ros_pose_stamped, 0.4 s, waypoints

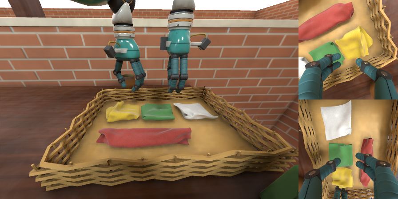R 504 -76 146, 0 0 -100, -100 -4 0, 36, tips 0 -27 146, 12 26 147, -12 26 147. L 547 72 129, 0 0 -100, 45 89 0, 36, tips 0 27 145, 12 -26 146, -12 -26 147. Base. Head 0 29. Camera 199 0 260, 88 0 -48, 0 -100 0
right_pose: {position: {x: 0.5039, y: -0.0759, z: 0.1462}, orientation: {x: -0.719, y: 0.695, z: -0.002, w: 0.001}}
right_gripper: {position: 0.0363}
right_thumb: {thumb_x: 0.0000, thumb_y: -0.0273, thumb_z: 0.1457}
right_index: {index_x: 0.0115, index_y: 0.0260, index_z: 0.1469}
right_middle: {middle_x: -0.0115, middle_y: 0.0260, middle_z: 0.1467}
left_pose: {position: {x: 0.5467, y: 0.0722, z: 0.1288}, orientation: {x: 0.231, y: 0.973, z: 0.001, w: 0.000}}
left_gripper: {position: 0.0364}
left_thumb: {thumb_x: 0.0000, thumb_y: 0.0274, thumb_z: 0.1455}
left_index: {index_x: 0.0115, index_y: -0.0261, index_z: 0.1464}
left_middle: {middle_x: -0.0115, middle_y: -0.0261, middle_z: 0.1467}
base: {forward: 0.0000, left: 0.0000, turn_left: 0.000}
head: {pan: 0.000, tilt: 0.501}

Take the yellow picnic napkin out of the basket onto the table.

right_pose: {position: {x: 0.5039, y: -0.0760, z: 0.1460}, orientation: {x: -0.719, y: 0.695, z: -0.002, w: 0.001}}
right_gripper: {position: 0.0364}
right_thumb: {thumb_x: 0.0000, thumb_y: -0.0275, thumb_z: 0.1456}
right_index: {index_x: 0.0115, index_y: 0.0254, index_z: 0.1469}
right_middle: {middle_x: -0.0115, middle_y: 0.0262, middle_z: 0.1466}
left_pose: {position: {x: 0.5739, y: 0.0810, z: 0.0662}, orientation: {x: -0.008, y: 1.000, z: 0.005, w: 0.002}}
left_gripper: {position: 0.0366}
left_thumb: {thumb_x: 0.0000, thumb_y: 0.0271, thumb_z: 0.1454}
left_index: {index_x: 0.0115, index_y: -0.0254, index_z: 0.1463}
left_middle: {middle_x: -0.0115, middle_y: -0.0263, middle_z: 0.1466}
base: {forward: 0.0000, left: -0.0001, turn_left: 0.000}
